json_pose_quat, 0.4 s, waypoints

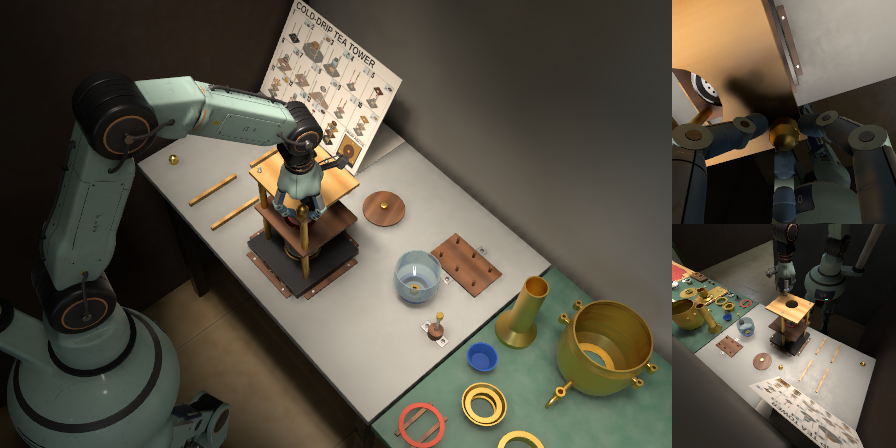R 376 -249 1032, 0 0 -100, -96 -29 0, 30, tips 0 -24 146, 20 11 146, -19 11 146. Base. Camera -377 -677 2256, 51 24 -83, 43 -90 1
{"arm": {"position": [0.376, -0.249, 1.032], "rotation": [0.000, -0.804, 0.595, -0.002], "gripper": 0.030, "thumb": [0.000, -0.024, 0.146], "index": [0.020, 0.011, 0.146], "middle": [-0.019, 0.011, 0.146]}, "base": [0.000, 0.000, 0.000]}

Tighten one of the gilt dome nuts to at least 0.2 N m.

{"arm": {"rotation": [0.000, -0.987, 0.162, -0.001], "gripper": 0.034, "thumb": [0.000, -0.025, 0.147], "index": [0.022, 0.013, 0.146], "middle": [-0.021, 0.012, 0.147]}}
